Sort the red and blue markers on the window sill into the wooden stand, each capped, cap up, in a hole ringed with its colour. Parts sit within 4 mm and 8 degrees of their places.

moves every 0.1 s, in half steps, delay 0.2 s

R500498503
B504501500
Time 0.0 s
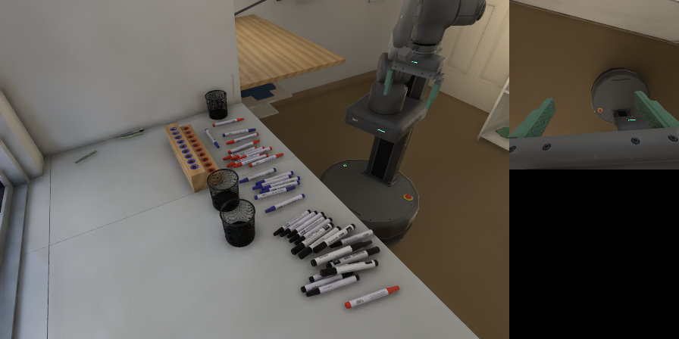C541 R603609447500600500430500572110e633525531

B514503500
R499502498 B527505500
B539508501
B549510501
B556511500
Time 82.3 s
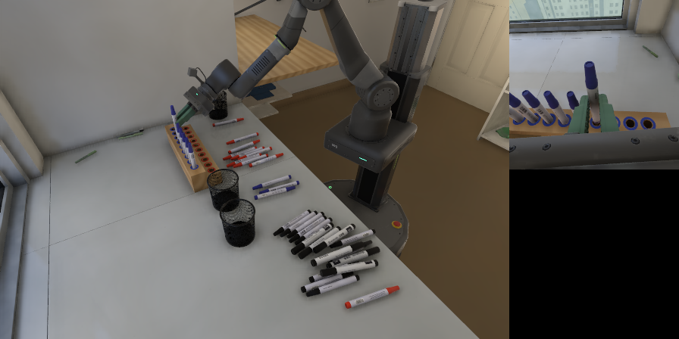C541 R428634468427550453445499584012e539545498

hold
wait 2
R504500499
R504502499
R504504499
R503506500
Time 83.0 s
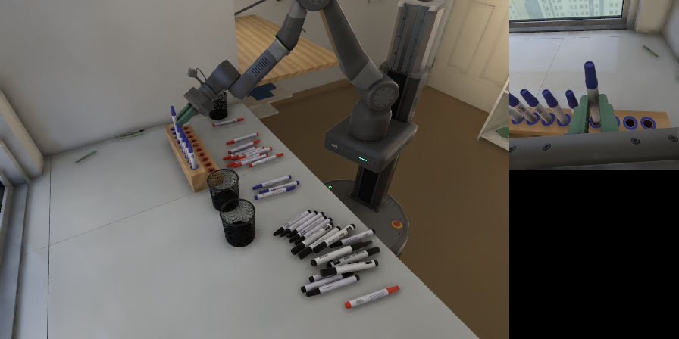C541 R428634468427550453446499584012e539545498

R503508500
R503508500
R504508499
R504510499
R503510500
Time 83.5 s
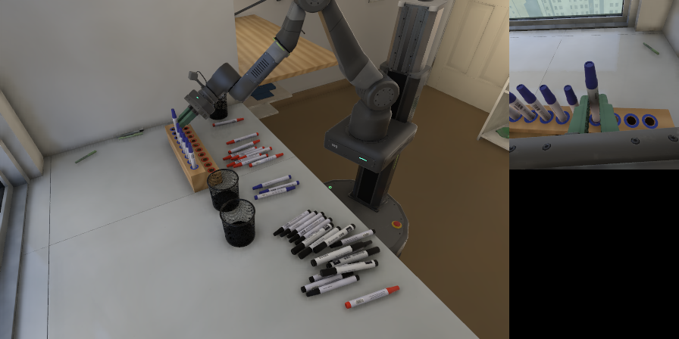C541 R428637468427550453446499584012e538546497

R503508500
R503508500
R503508500
R502508499
R503508500
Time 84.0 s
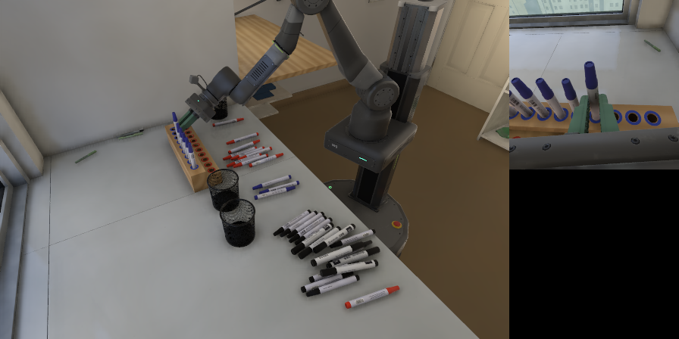C541 R428640468427550453446499584012e536548497

R503508500
R503508500
R503510500
R503510500
R503508500
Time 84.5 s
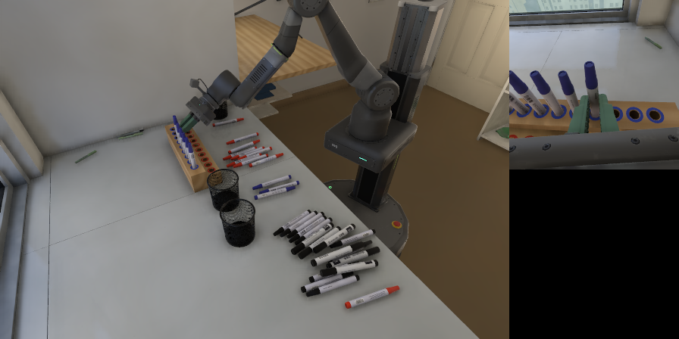C541 R428643468427550453446499584012e535549496

R504506499
hold
R503500500
hold
hold
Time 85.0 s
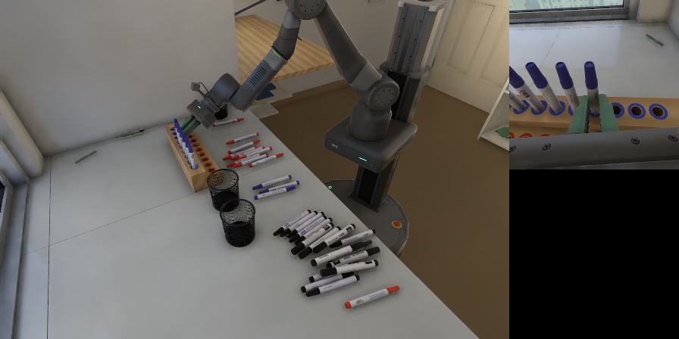C541 R428646468427550453446499584012e534550496

R503496500500500500510
R503496500500500500508
hold
hold
hold
hold
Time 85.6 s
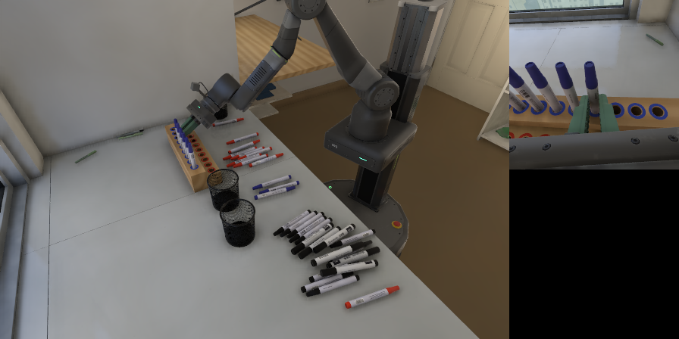C541 R428646468427550453446499584020e534550496

hold
hold
R511486507
R525474511500502500500
R542472504506506495500
R555478490512512490500
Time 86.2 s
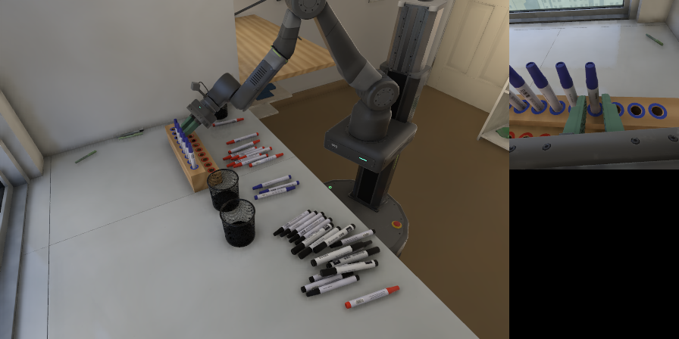C541 R430644469427550454446499584020e536547496

R558486479517514486500
R559494471520514483500
R559498468521516482500
R560500465520514480500
R558504464517512477500
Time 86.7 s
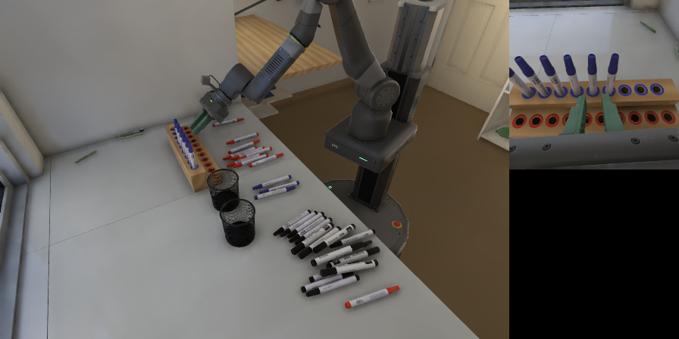C541 R444640464429564470455493589020e552538489

R557506465518512475500
R556508463518512475500
R556508463515512474500
R553508463512510471500
R553508463513510468500
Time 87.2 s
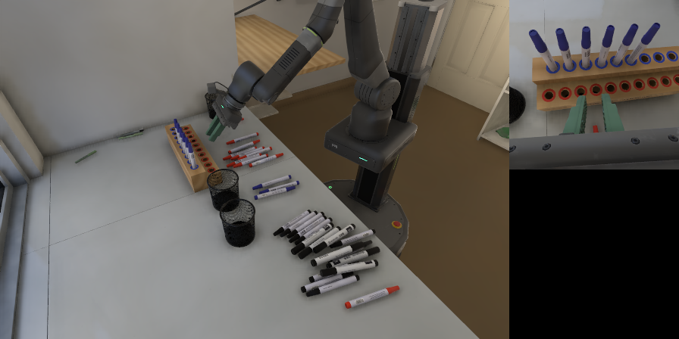C541 R461642454445583492465486593020e561535481

R551508465513510468500
R552508466511508467500
R549510469508506467500
R547510468508506467500
R545510470507506465500
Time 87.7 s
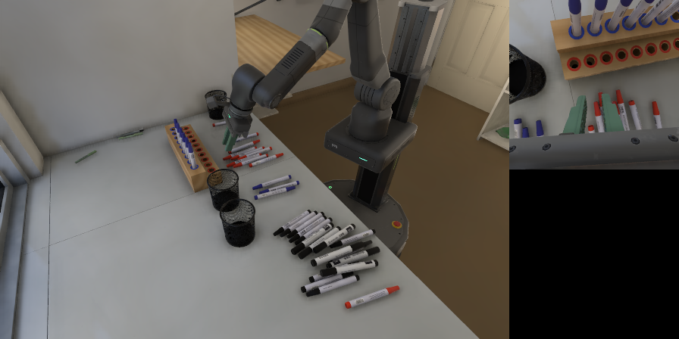C541 R474644444470595504468486594020e561538474

R544510471507504465500
R542510472506502464500
R542512472504502465500
R539512475504500465500
R539512475504500465500
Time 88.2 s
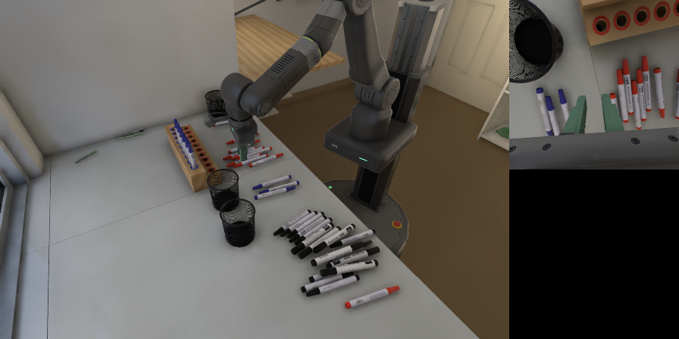C541 R486647436503599511468490594020e554544466

R537516476504500465500
R536516477504498465500
R531516481504496471500
R525518486503498476500
R520518493503498482500
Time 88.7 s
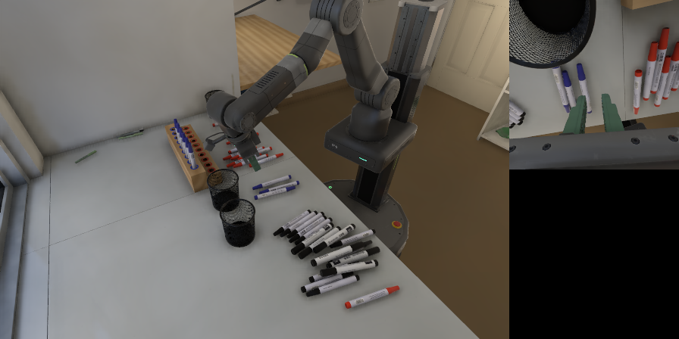C541 R496652428537591516464498593020e546554458

R515516496502498487500
R509510498
R506506500500500497500
R504504502
hold
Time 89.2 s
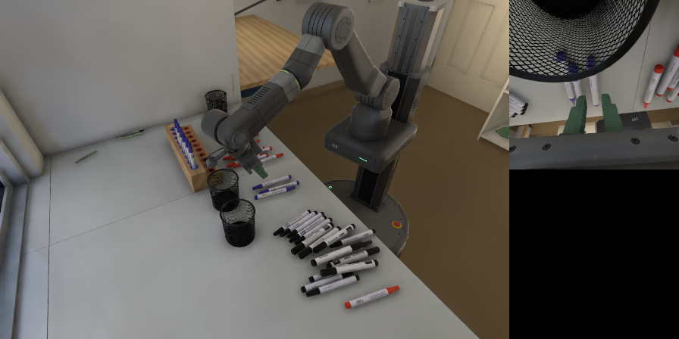C541 R500656427546587519463500593020e543559455

hold
hold
R512514505
R525530511
R527536511
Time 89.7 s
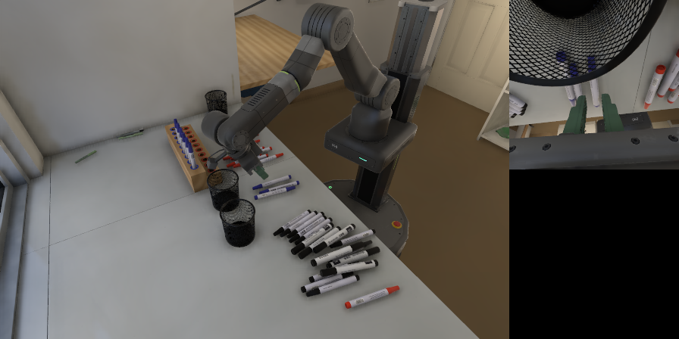C541 R501658427546587519463500593020e543559455

R525536511
R518532509
R511524507
R505514503
R503506500
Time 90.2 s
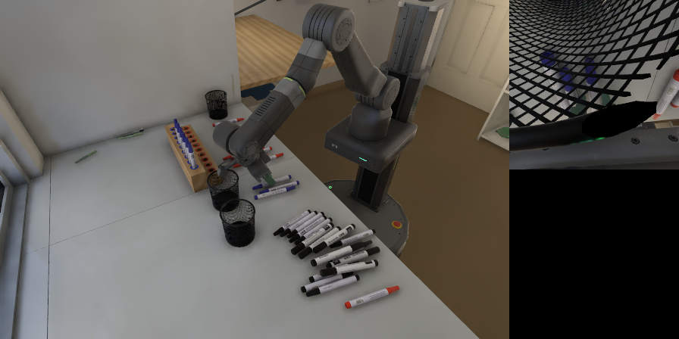C541 R506667430547587519463500593020e543559454

hold
R501500502
R501500502500500500480
hold
hold
R501498502
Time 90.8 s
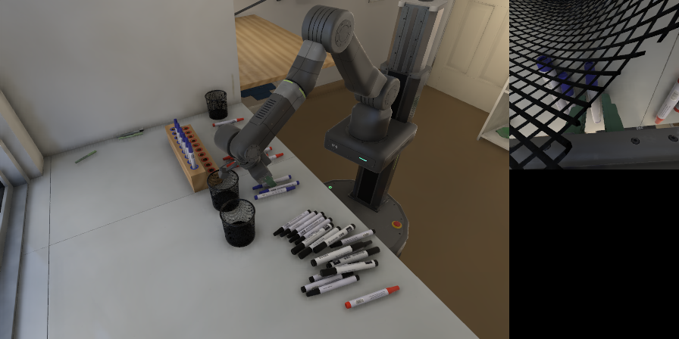C541 R506668430547586519463500593020e543560453

hold
hold
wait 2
R501480502498500501500
R500460503498500504500
R489450509496502514500
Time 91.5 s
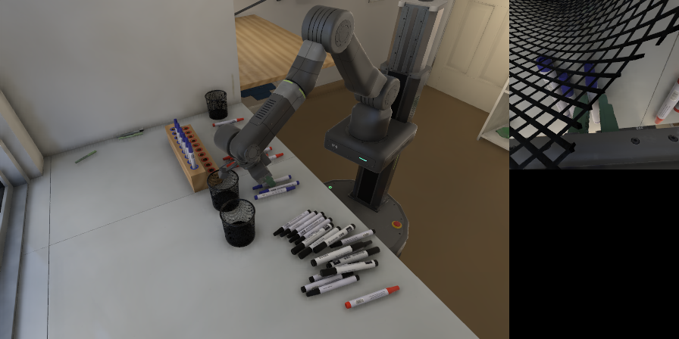C541 R506668430547586519463500593012e544559454

R479450515497504524500
R468452522496504532500
R461458525494502536500
R458462528494502536500
R457464526495504538500
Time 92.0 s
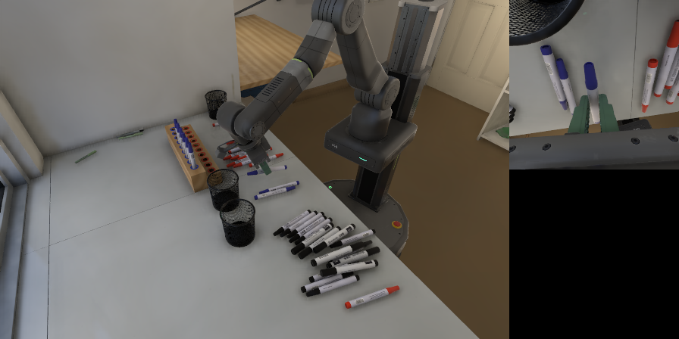C541 R500655433528595514465496594012e553547463

R455466528495502538500
R455466530495502538500
R451468531494502536500
R451470531493500538500
R449472533493498538500
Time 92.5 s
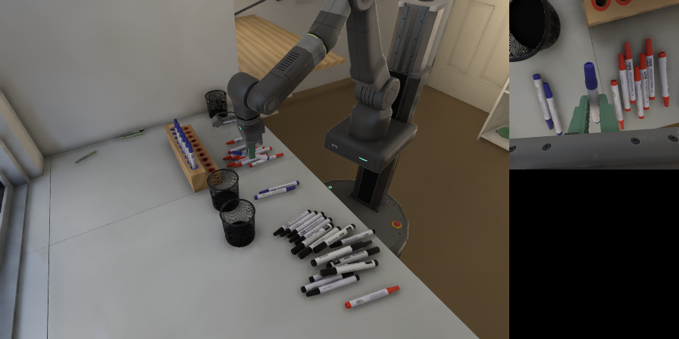C541 R487646441494599509470490595012e561538472

R446472535493498538500
R442472536491498536500
R439474536490496537500
R436474539490494537500
R434476543489494536500
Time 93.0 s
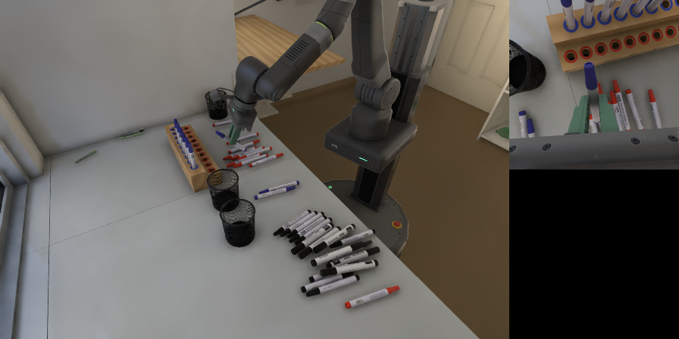C541 R471638450460592501473487595012e565533481

R430476544486494533500
R425478545483492533500
R424482546485490531500
R424484546483488530500
R421488546481486527500
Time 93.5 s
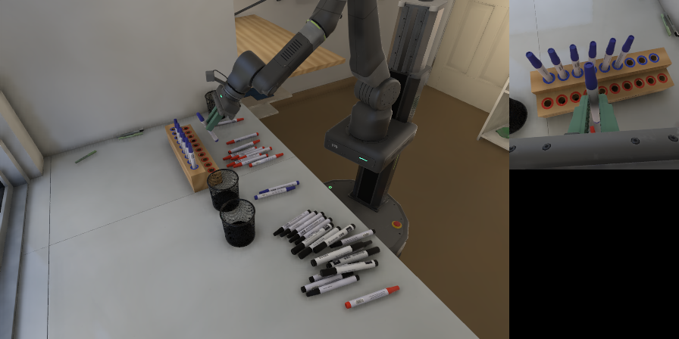C541 R451632462433573486470490595012e560534488

R418490546481486524500
R424494541483486520500
R438502532486486514500
R456508519491490511500
R475514508494494505500
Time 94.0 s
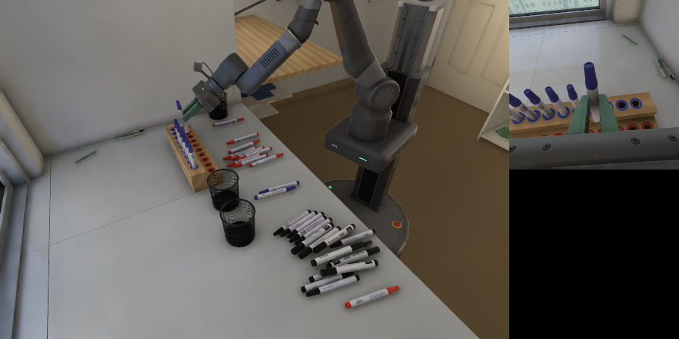C541 R429631474423553465458499591012e544542497

R491512502
R498506501
hold
hold
hold
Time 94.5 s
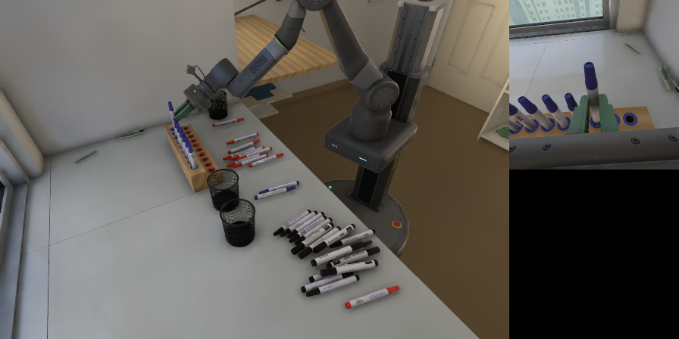C541 R425634475423550461455500589012e539545498

hold
R504500499
R504504499
R502506499
R502508499
R503508500
R504508499
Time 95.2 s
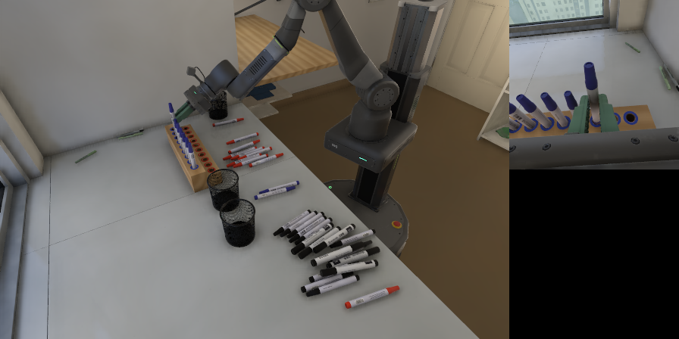C541 R425636475423550461455500589012e538546498

R503510500
R503510500
R503510500
R504508499
R503508500
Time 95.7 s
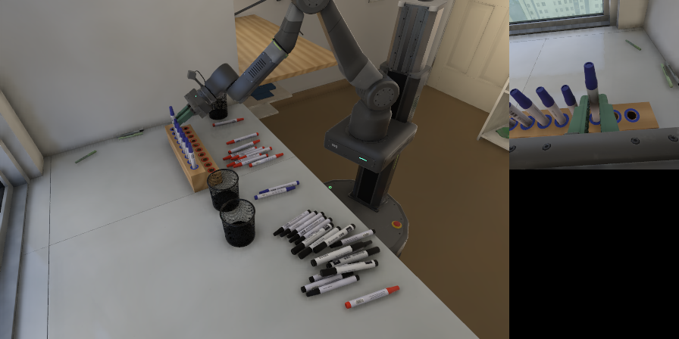C541 R425639475423550461455500589012e537547497

R503508500
R503510500
R503508500
R503508500
R503510500
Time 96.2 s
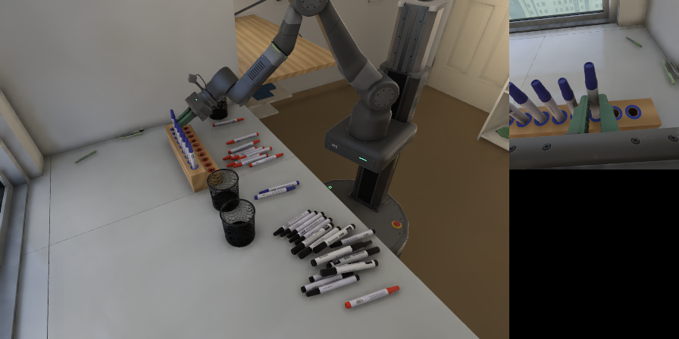C541 R425642475423550461455500589012e535548497

R502510499
R503508500
R503508500
R503506500
hold
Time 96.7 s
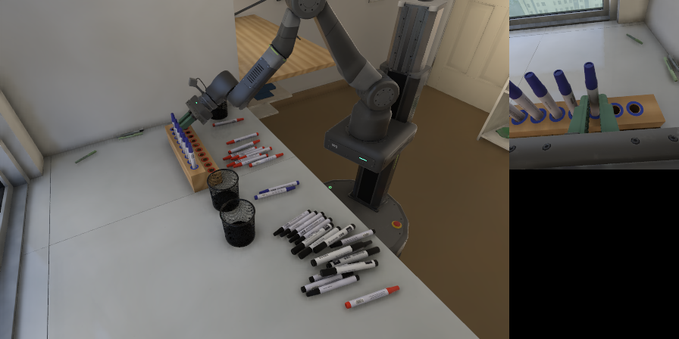C541 R425645475423550461455500589012e533550496

hold
R503498500500500500510
R503498500500500500508
hold
hold
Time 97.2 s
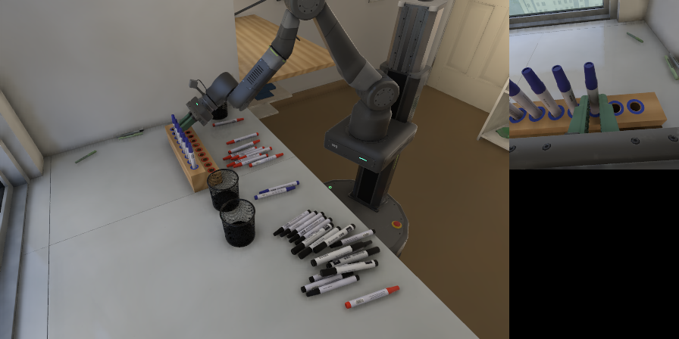C541 R425646475423550461455500589022e533550496

hold
hold
hold
hold
R504494502
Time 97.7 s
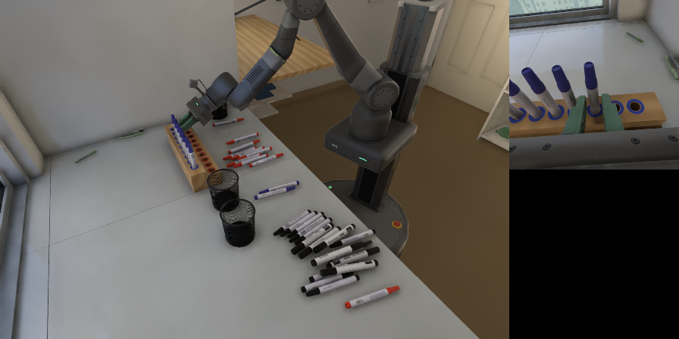C541 R425646475423550461455500589020e533550496

R515484506
R528474508502502499500
R549472496505506493500
R567476477510510487500
R577486461514512480500
